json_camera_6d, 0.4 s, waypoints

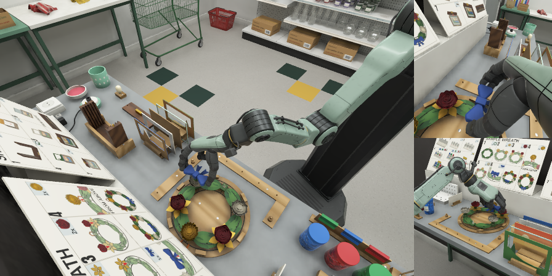R -34 115 692, -26 86 44, -80 -45 41, 81, tips 20 6 149, 31 106 150, 8 106 150, -14 51 67. Camera 711, 1 -65 -76
{"arm": {"position": [-0.034, 0.115, 0.692], "rotation": [-0.547, 0.248, -0.800, -0.797, -0.446, 0.407], "gripper": 0.081, "thumb": [0.020, 0.006, 0.149], "index": [0.031, 0.106, 0.150], "middle": [0.008, 0.106, 0.150], "ring": [-0.014, 0.051, 0.067]}}

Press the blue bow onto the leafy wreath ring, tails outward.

{"arm": {"position": [0.052, 0.117, 0.701], "rotation": [-0.526, 0.263, -0.809, -0.817, -0.420, 0.395], "gripper": 0.066, "thumb": [0.021, 0.022, 0.149], "index": [0.031, 0.097, 0.150], "middle": [0.008, 0.098, 0.148], "ring": [-0.014, 0.052, 0.068]}}
